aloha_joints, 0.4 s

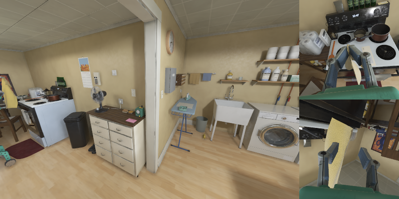R joints 107 -9 43 122 -13 78 140, 406 125 920, 67 72 -17, -74 68 0, 47. L joints 142 34 87 100 -104 -84 -111, 540 192 1416, 90 6 -42, 7 -100 0, 3. Torso joints 291. Base. Camera 82 -2866 1519, 86 43 -28, 44 -90 0
[2.474, 0.601, 1.510, 1.745, -1.820, -1.472, -1.942, 0.02, 1.862, -0.152, 0.746, 2.133, -0.228, 1.361, 2.437, 0.41, 0.291, 0.000, 0.000, 0.000]

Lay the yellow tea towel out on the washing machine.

[2.475, 0.602, 1.511, 1.745, -1.820, -1.472, -1.944, 0.00, 1.789, -0.137, 0.750, 2.082, -0.262, 1.339, 2.396, 0.41, 0.291, 0.000, 0.000, 0.000]
